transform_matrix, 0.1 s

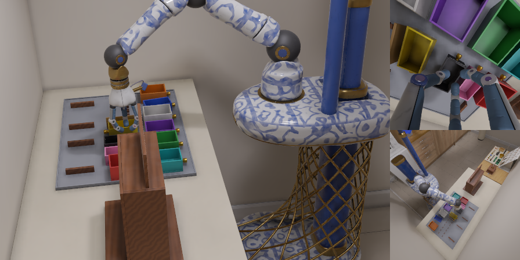R 595 43 893, -5 1 -100, -5 100 1, 24, tips 0 -20 146, 17 10 146, -17 10 146. Base. Camera 543 1784 1871, -9 -86 -50, -99 12 -3
matrix: -0.998 -0.048 -0.046 0.595 -0.049 0.999 0.011 0.043 0.045 0.013 -0.999 0.893; gripper: 0.024; thumb: 0.000 -0.020 0.146; index: 0.017 0.010 0.146; middle: -0.017 0.010 0.146
base: 0.000 0.000 0.000

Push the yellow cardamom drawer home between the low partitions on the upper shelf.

matrix: -0.991 -0.047 -0.126 0.626 -0.048 0.999 0.005 -0.002 0.126 0.011 -0.992 0.879; thumb: 0.000 -0.020 0.147; index: 0.018 0.011 0.146; middle: -0.018 0.010 0.146
